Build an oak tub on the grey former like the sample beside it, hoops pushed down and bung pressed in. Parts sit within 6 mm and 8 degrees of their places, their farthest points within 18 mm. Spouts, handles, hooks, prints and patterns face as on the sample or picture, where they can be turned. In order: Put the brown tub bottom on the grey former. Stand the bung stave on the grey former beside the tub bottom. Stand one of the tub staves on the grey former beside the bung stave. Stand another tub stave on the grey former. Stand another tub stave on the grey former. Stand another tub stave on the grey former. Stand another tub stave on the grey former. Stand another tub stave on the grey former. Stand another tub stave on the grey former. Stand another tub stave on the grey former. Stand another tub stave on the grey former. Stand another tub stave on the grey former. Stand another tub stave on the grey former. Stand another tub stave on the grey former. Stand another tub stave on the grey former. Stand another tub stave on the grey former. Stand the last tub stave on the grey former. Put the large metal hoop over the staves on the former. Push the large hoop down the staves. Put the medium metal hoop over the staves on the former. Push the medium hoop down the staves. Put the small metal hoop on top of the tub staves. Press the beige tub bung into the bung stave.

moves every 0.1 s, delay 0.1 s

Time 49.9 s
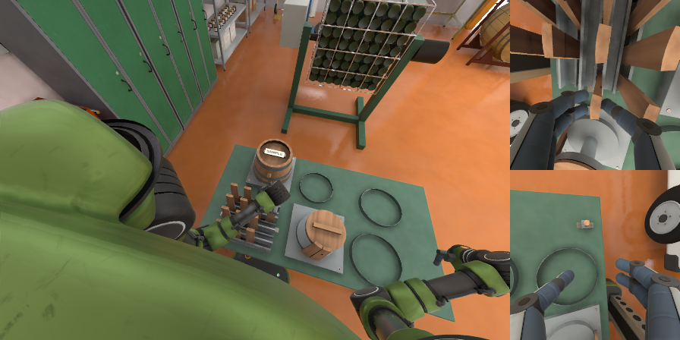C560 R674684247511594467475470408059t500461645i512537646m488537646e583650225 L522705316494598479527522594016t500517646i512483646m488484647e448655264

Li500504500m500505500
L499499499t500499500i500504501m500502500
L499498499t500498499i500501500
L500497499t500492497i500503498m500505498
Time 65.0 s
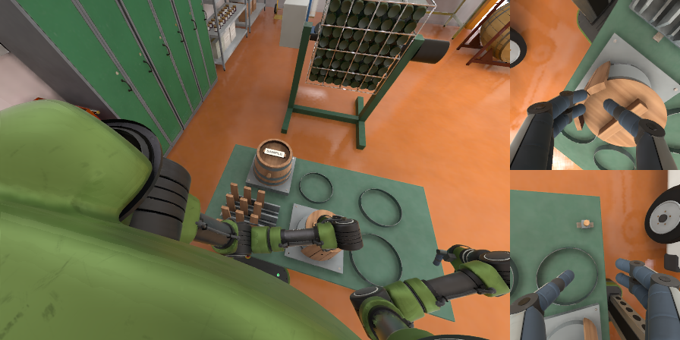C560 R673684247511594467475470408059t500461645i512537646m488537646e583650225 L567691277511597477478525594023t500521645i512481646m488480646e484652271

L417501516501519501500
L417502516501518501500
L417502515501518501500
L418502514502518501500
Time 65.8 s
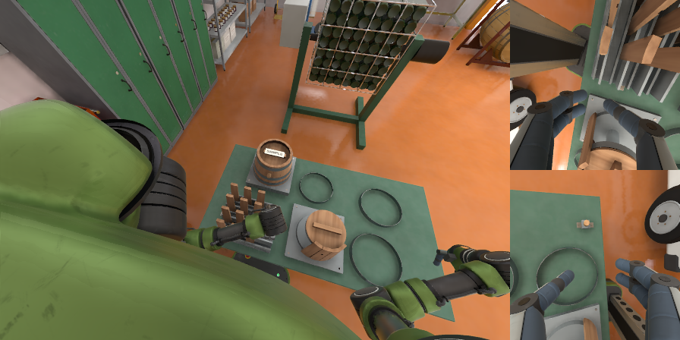C560 R674684247511594467475470408059t500461645i512537646m488537646e584650225 L513693287499597477517523596024t500521645i512481646m488480646e431652264

L445523507503509502500
L464528504
L482526500501503501500
L493521499
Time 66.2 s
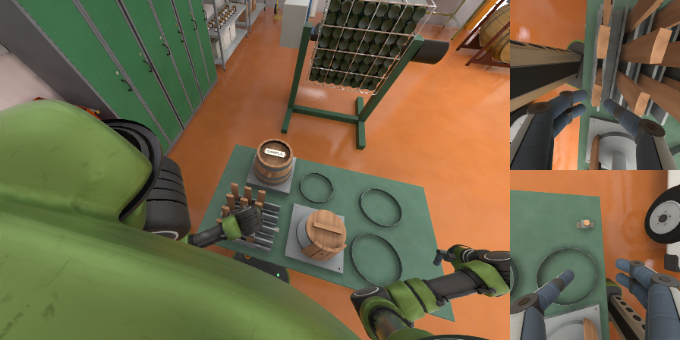C560 R674684247511594467475470408059t500461645i512537646m488537646e584650225 L496700290495598480526520594024t500521645i512481646m488480646e415643254

hold
L499506499
hold
hold
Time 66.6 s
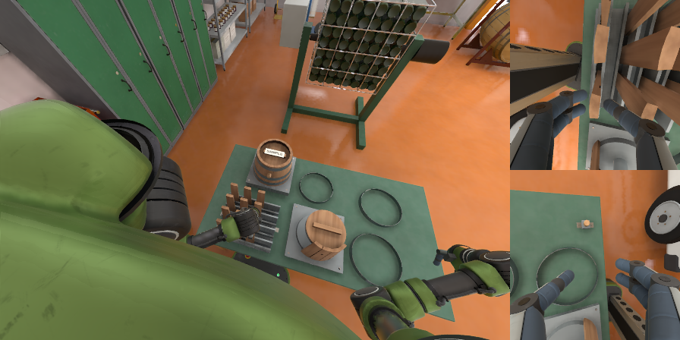C560 R674684247511594467475470408059t500461645i512537646m488537646e584650225 L495704290494598480527520594024t500521645i512481646m488480646e413642252

hold
hold
Lt500495500i500505500m500504500
hold
L500500499500499500500t500495500m500504500
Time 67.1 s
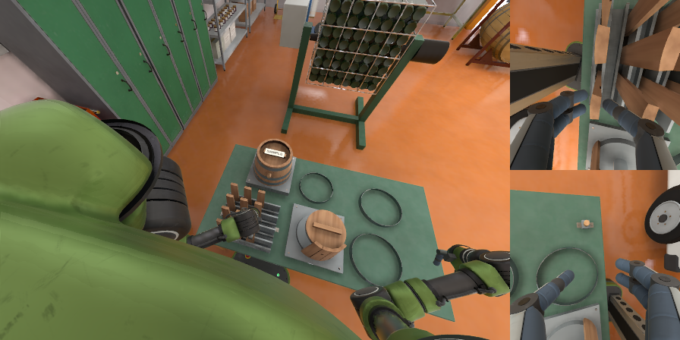C560 R674684247511594467475470408059t500461645i512537646m488537646e584650225 L495704290494598480527520594019t500518646i512483646m488481646e413642253

Lt500495500i500505500m500505500
Lt500495500i500505500
L499499500m500505500
L499498500t500498500i500501500m500501500
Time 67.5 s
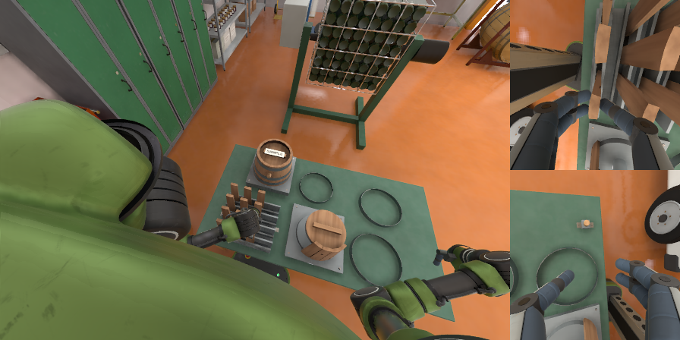C560 R674684247511594467475470408059t500461645i512537646m488537646e584650225 L495704290494598480526520594011t500514646i512487647m488485647e413642253

L500497500t500494497i500504498m500504498
L502491500t500489495i500508497m500507497
L505482500t500486493i500510495m500509496
L513468500t500488494
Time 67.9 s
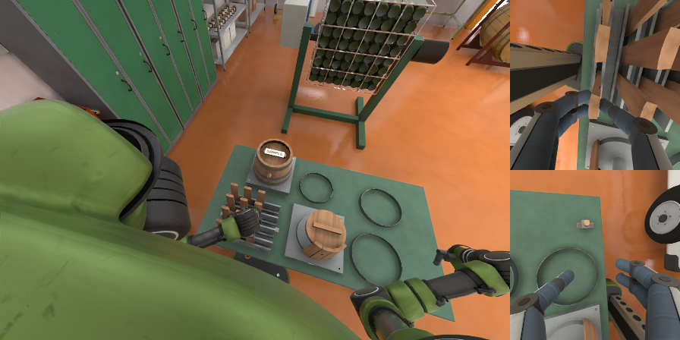C560 R674684247511594467475470408059t500461645i512537646m488537646e584650225 L495703290494598480526520594009t500512645i512487647m488486646e413642253

L522458498t500488495i500511496m500510497
L540457492499498499500
L556463485498495499500m500510496
L569476476497491499500
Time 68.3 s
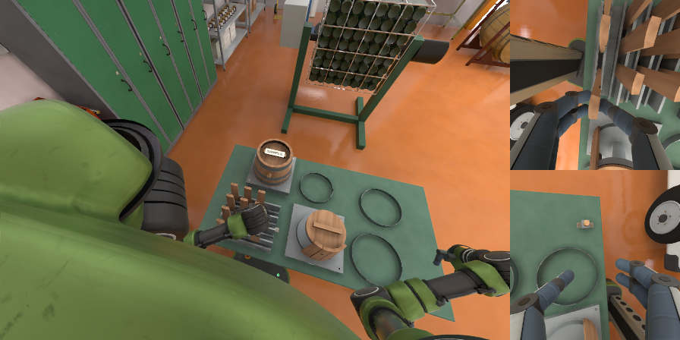C560 R674684247511594467475470408059t500461645i512537646m488537646e584650225 L504690289495598480526520594008t500512645i512487646m488487647e419646258

L575488470497488499500
L577497465497486499500
L576501463498485498500
L575503462498485498500
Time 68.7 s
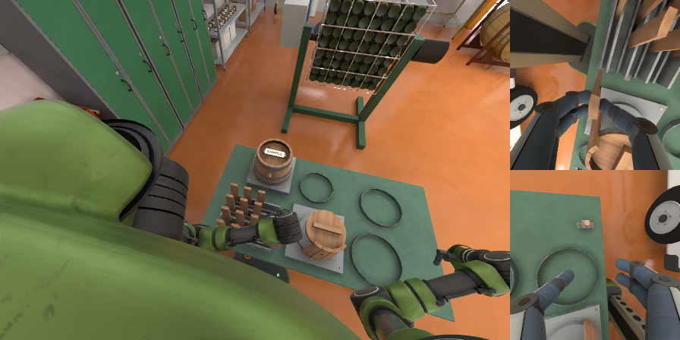C560 R674684247511594467475470408059t500461645i512537646m488537646e583650224 L529687279499597477513523596008t500512645i512487647m488487646e442654269

L575504462499485498500
L575506463499484497500
L576507465499484497500
L577507468499483497500
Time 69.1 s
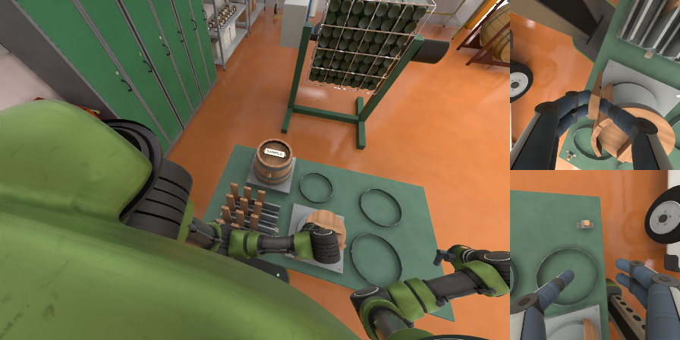C560 R674684247511594467475470408059t500461645i512537646m488537646e583650225 L554689267505597476496524597008t500512645i512487647m488487646e466655270

L578507473500481497500
L580506482501477498500
L580506492502473499500
L577505502502469502500
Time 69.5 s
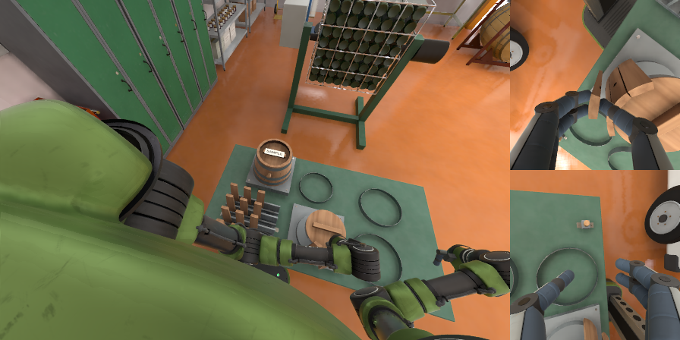C560 R673684247511594467475470408059t500461645i512537646m488537646e583650225 L584692259513597480471523593008t500512645i512487647m488487646e497647265

L572504510502466504500
L561506519501465505500
L548508527500466504500
L528512532499471503500
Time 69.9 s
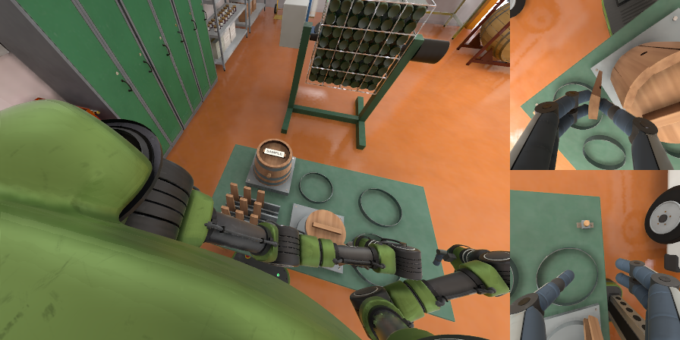C560 R673685247511594467475470408059t500461645i512537646m488537646e582650225 L604694262514598486441520578008t500512645i512487647m488487646e518633264

L507515534499478502500
L492515529499487501500
L486511521
L488505513
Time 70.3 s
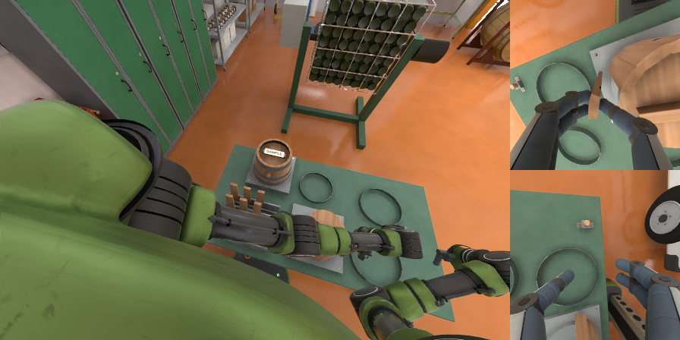C560 R673684247511594467475470408059t500461645i512537646m488537646e582650225 L608699273515598488423519562008t500512645i512487647m488487646e528623269

L492502505
hold
hold
L498499500
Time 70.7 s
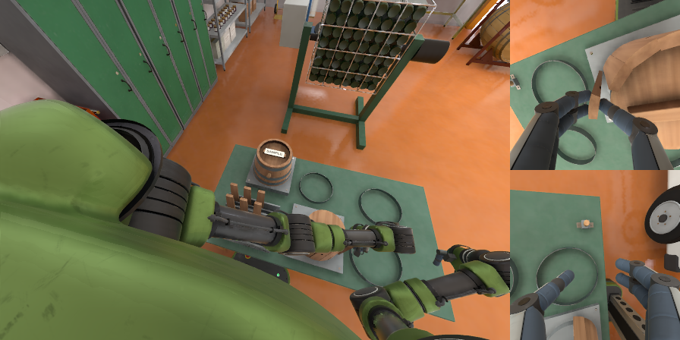C560 R673684247511594467475470408059t500461645i512537646m488537646e583650225 L606700275515598488423519561008t500512645i512487647m488487646e526625270

hold
hold
hold
L498499500
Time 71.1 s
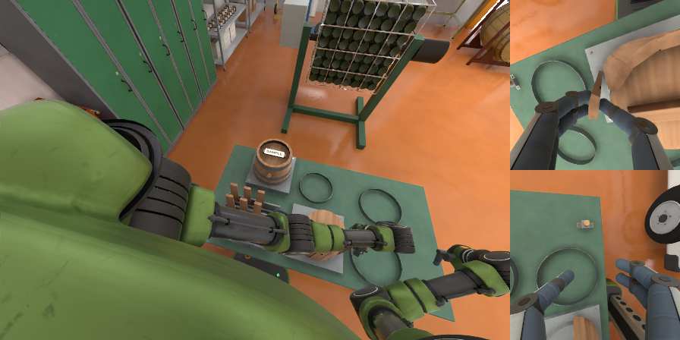C560 R673684247511594467475470408059t500461645i512537646m488537646e582650225 L606700275515598488423519561008t500512645i512487647m488487646e526626270

L495500501500500499500
L491501503499499499500
L488502504
L488502505500500500500
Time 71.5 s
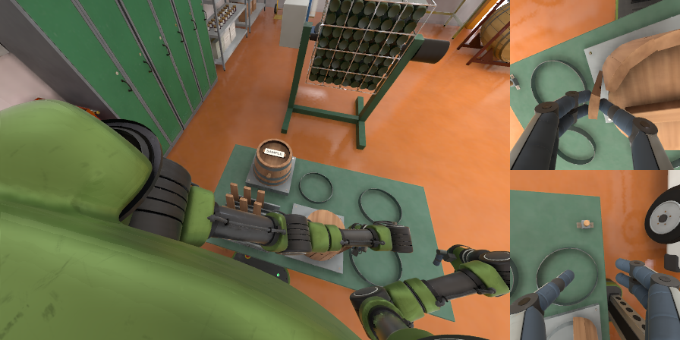C560 R673685247511594467475470408059t500461645i512537646m488537646e582650225 L605700276516598488423520560008t500512645i512487647m488487646e524627271

L490503503
L494504501
L496505500500500499500
L497504500
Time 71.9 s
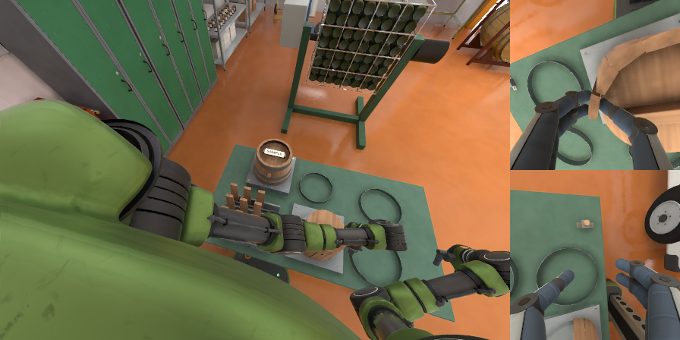C560 R673684247511594467475470408059t500461645i512537646m488537646e583650225 L602702276515598488423520561008t500512645i512487647m488487646e522630271

hold
hold
hold
L498499500t500491497i500509497m500507498
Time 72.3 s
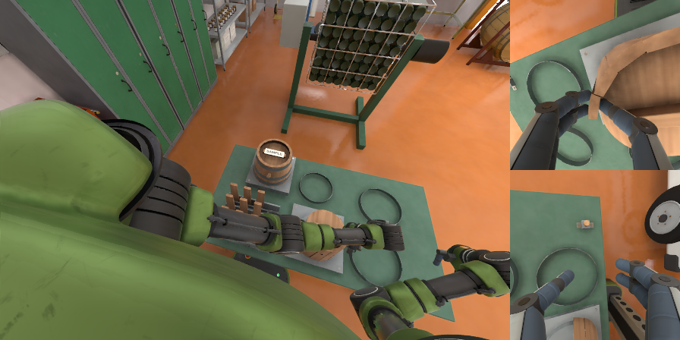C560 R673684247511594467475470408059t500461645i512537646m488537646e583650225 L602703277516598487423520561008t500512645i512487647m488487646e521631271

Lt500497499i500503499m500502499
L499498500t500501500i500499500m500499500
L499496500499500499500t500502500i500498500m500498500
L500489500499501498500t500503500i500497500m500497500
L500481502500503497500t500504500i500496500m500496500
L494473506500510494500t500506500i500495500m500496500
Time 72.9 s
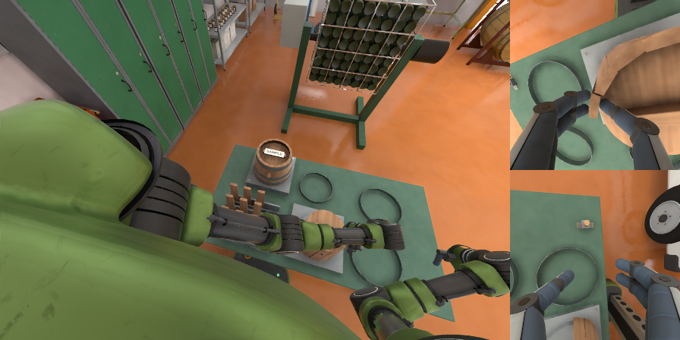C560 R673685247511594467475470408059t500461645i512537646m488537646e582650225 L602702277517598487423522561013t500515646i512485647m488484646e520631272

L483469512500517491500
L461473518500524491500
L440481523500527494500
L424490524500528497500
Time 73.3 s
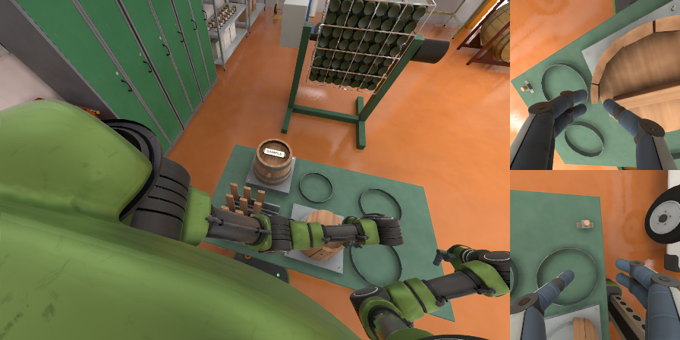C560 R673685247511594467475470408059t500461645i512537646m488537646e582650225 L596692281523596483439528574023t500521646i512481647m488481647e504643273

L417495524500528500500
L414499524500527501500
L413501523501526502500
L413502522501526502500
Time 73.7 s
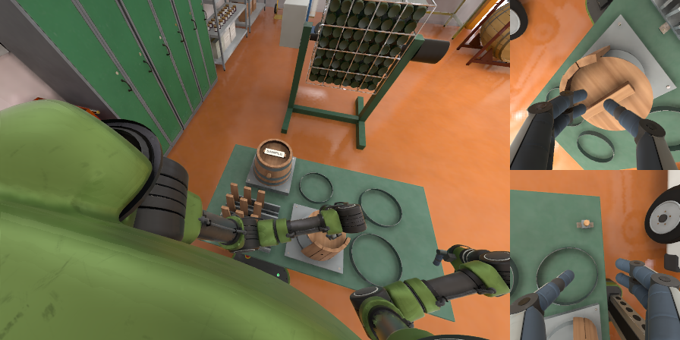C560 R673684247511594467475470408059t500461645i512537646m488537646e583650225 L574690288519595477462529588024t500521646i512480647m488481647e486651274

L413502522502526502500
L413502522502525503500
L413501521502525503500
L413502521502524503500
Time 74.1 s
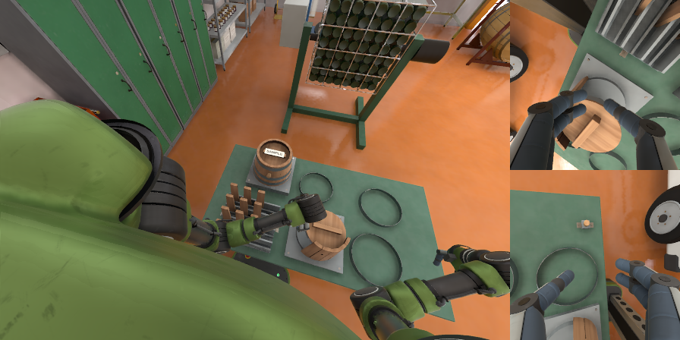C560 R673684247511594467475470408059t500461645i512537646m488537646e583650225 L545691295509596474489527596024t500521646i512480647m488481647e461656271

L414503520503524503500
L415508519504522503500
L420513516504520503500
L437522512504515502500
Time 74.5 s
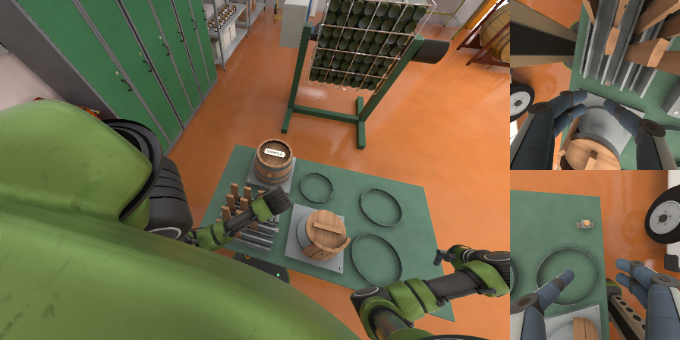C560 R674684247511594467475470408059t500461645i512537646m488537646e583650225 L513693303498597476517524596024t500521646i512480647m488481647e436652257

L457529507503509502500
L477528502
L490523500501502501500
L496514499
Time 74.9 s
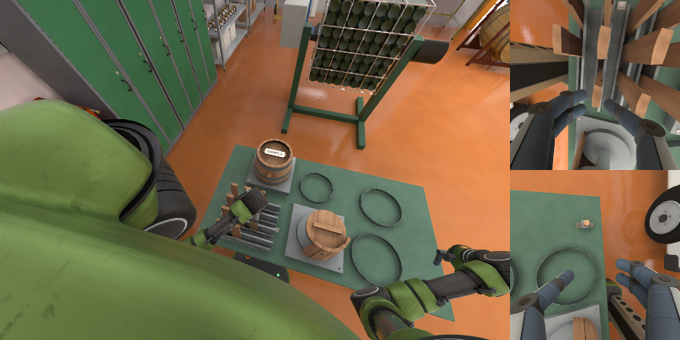C560 R674684247511594467475470408059t500461645i512537646m488537646e584650225 L500701306494597479526522594024t500521646i512480647m488481647e430649249

hold
hold
hold
hold
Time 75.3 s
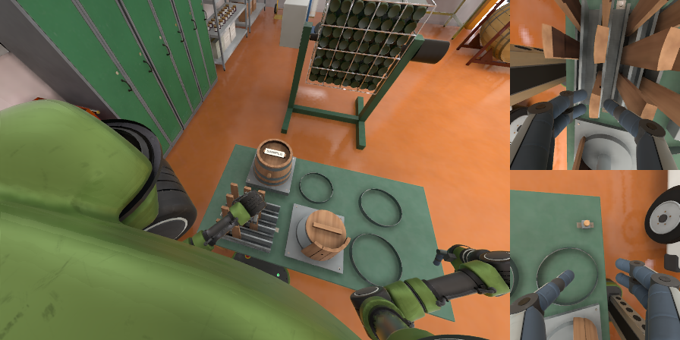C560 R674684247511594467475470408059t500461645i512537646m488537646e583650225 L499704306494598479527522594024t500521646i512480647m488481647e429648248

hold
L500500499t500495500i500506500m500505500
hold
L500500499500500499500t500495500i500506500m500505500
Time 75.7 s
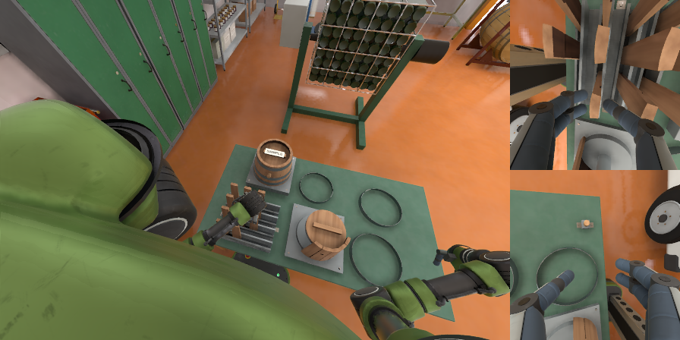C560 R674684247511594467475470408059t500461645i512537646m488537646e584650225 L499704306494598479527522594019t500519646i512483647m488483647e429649249

L499500499t500495500i500506500m500505500
Lt500495500m500505500
L499499499t500497498i500503498m500502499
Lt500492496i500506496m500505497
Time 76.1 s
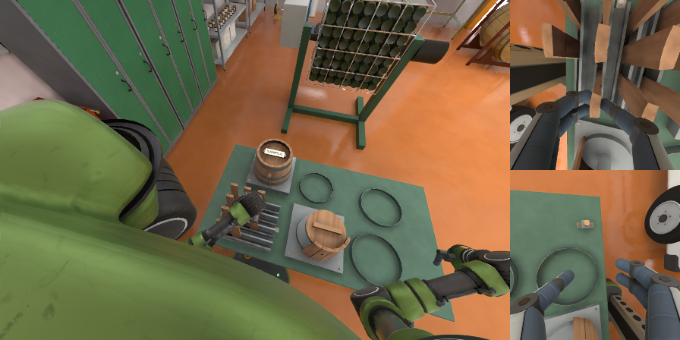C560 R674684247511594467475470408059t500461645i512537646m488537646e584650225 L499704305494598479527522594010t500515646i512488647m488487647e429648248

L500497499t500488494i500510495m500509496
L502490500
L505480500i500509497
L514467500
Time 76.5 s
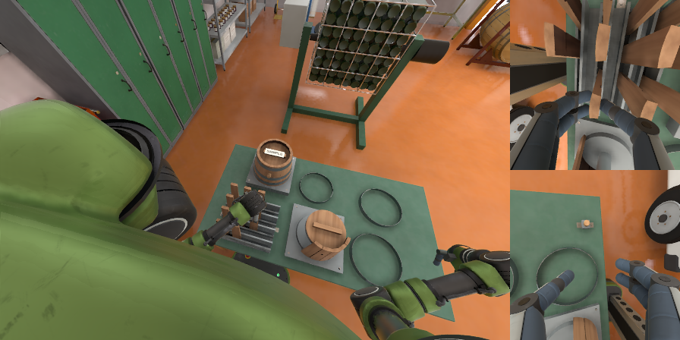C560 R674684247511594467475470408059t500461645i512537646m488537646e584650225 L500702305494598479527522594008t500513644i512488646m488488646e430649249

L524456498
L541456488499497500500
L555463475498495500500
L565476461497492499500
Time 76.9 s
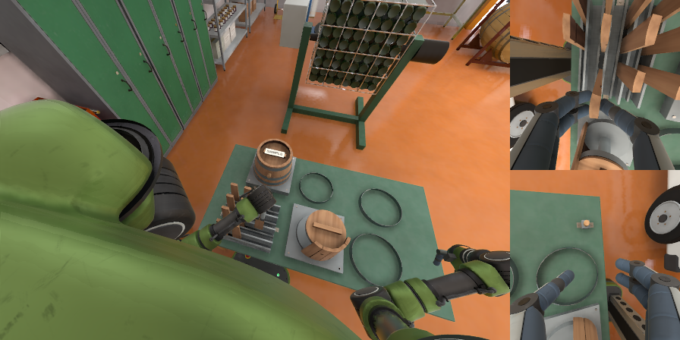C560 R674684247511594467475470408059t500461645i512537646m488537646e584650225 L509690304495598479526522594008t500513644i512488646m488488646e434651255

L568488452496490499500
L568497446496488498500
L568502444496487498500
L567504442497486498500
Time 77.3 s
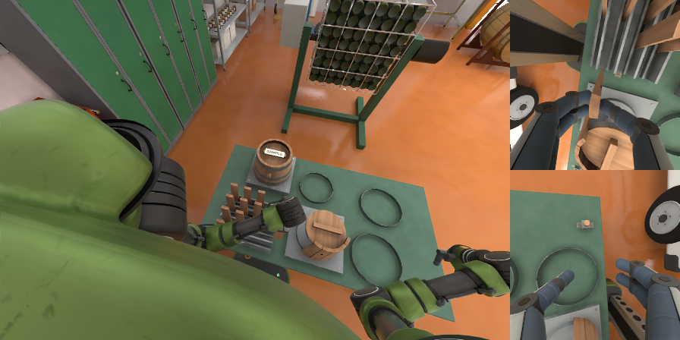C560 R674684247511594467475470408059t500461645i512537646m488537646e583650224 L532686288498597475515525596008t500513644i512488646m488488646e448655268

L567504443498485498500
L567505444498484498500
L569505448499483497500
L573506455500481496500
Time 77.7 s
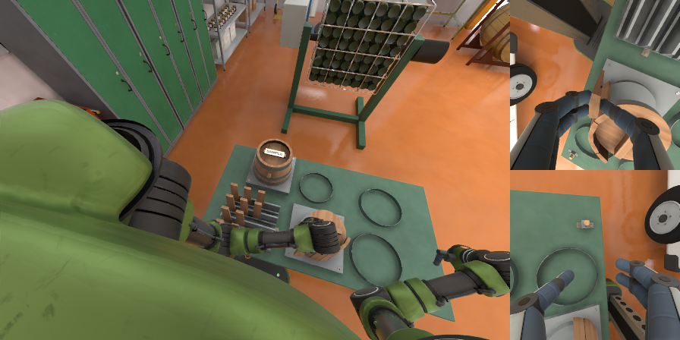C560 R674684247511594467475470408059t500461645i512537646m488537646e583650225 L554687270504596473499527596008t500513644i512488646m488488646e467655270

L577507464501478496500
L581507480501473497500
L583506495501469498500
L582504514500463500500
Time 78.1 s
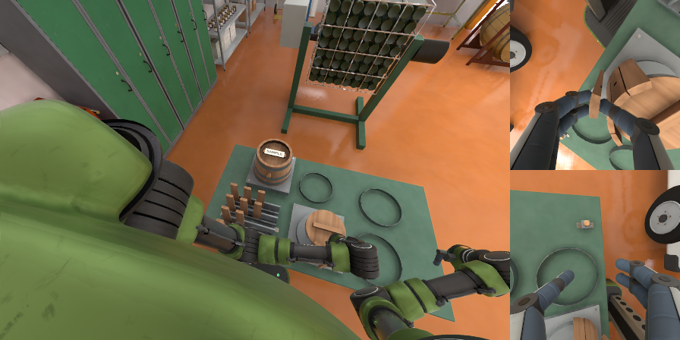C560 R673684247511594467475470408059t500461645i512537646m488537646e583650225 L580690259514596477475526593008t500513644i512488646m488488646e490650266

L577503527500459502500
L566500538499455503500
L554498543499454504500
L539498545499453504500
